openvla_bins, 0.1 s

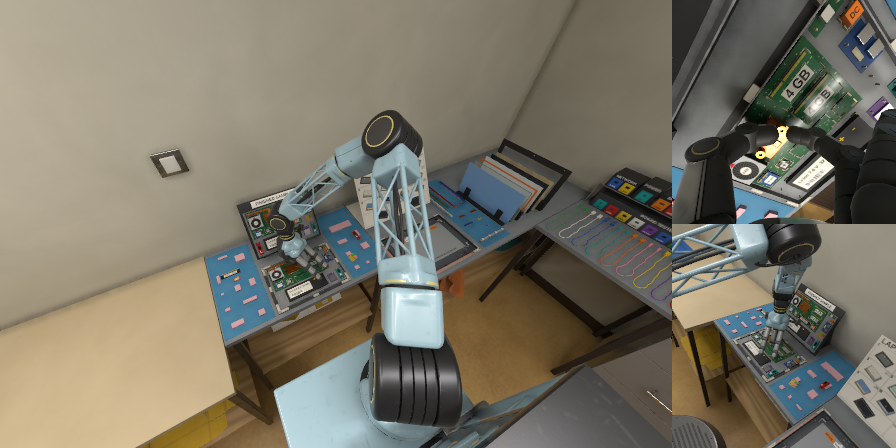R -164 172 1094, 11 72 68, 89 23 -38, 8, tips 0 -19 158, 30 123 159, 0 13 161, -30 125 157. Base. Camera 935, 0 -69 -72

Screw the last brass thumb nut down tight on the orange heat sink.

128 127 128 128 129 129 4 128 128 128 128 128 128 128 126 128 128 128 128 128 128 128
